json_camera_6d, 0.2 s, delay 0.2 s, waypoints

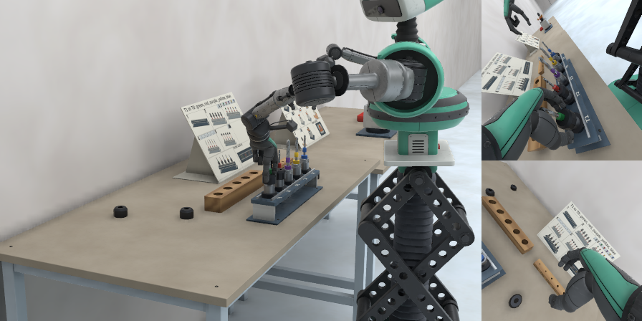R 226 -196 2489, 0 97 23, -99 -2 11, 58, tips 15 10 124, 24 83 125, 6 83 125, -10 40 66, -22 40 59. L 84 44 2060, 1 97 23, -27 22 -94, 48, tips 15 -16 124, 24 -78 125, 7 -78 125, -10 -41 65, -21 -38 59. Base. Camera 1473, 0 -97 -24
{"right": {"position": [0.226, -0.196, 2.489], "rotation": [-0.109, 0.233, -0.966, -0.994, -0.023, 0.107], "gripper": 0.058, "thumb": [0.015, 0.010, 0.124], "index": [0.024, 0.083, 0.125], "middle": [0.006, 0.083, 0.125], "ring": [-0.010, 0.040, 0.066], "little": [-0.022, 0.040, 0.059]}, "left": {"position": [0.084, 0.044, 2.060], "rotation": [0.963, 0.055, -0.263, -0.268, 0.219, -0.938], "gripper": 0.048, "thumb": [0.015, -0.016, 0.124], "index": [0.024, -0.078, 0.125], "middle": [0.007, -0.078, 0.125], "ring": [-0.010, -0.041, 0.065], "little": [-0.021, -0.038, 0.059]}, "base": [0.000, 0.000, 0.000]}

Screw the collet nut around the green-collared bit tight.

{"right": {"position": [0.226, -0.195, 2.490], "rotation": [-0.110, 0.233, -0.966, -0.994, -0.022, 0.107], "gripper": 0.058, "thumb": [0.015, 0.010, 0.124], "index": [0.024, 0.083, 0.125], "middle": [0.006, 0.083, 0.125], "ring": [-0.010, 0.041, 0.066], "little": [-0.021, 0.040, 0.059]}, "left": {"position": [0.086, 0.043, 2.062], "rotation": [0.987, -0.041, 0.156, 0.162, 0.236, -0.958], "gripper": 0.047, "thumb": [0.015, -0.016, 0.124], "index": [0.024, -0.077, 0.125], "middle": [0.007, -0.078, 0.125], "ring": [-0.010, -0.041, 0.066], "little": [-0.021, -0.039, 0.059]}, "base": [0.000, 0.000, 0.000]}
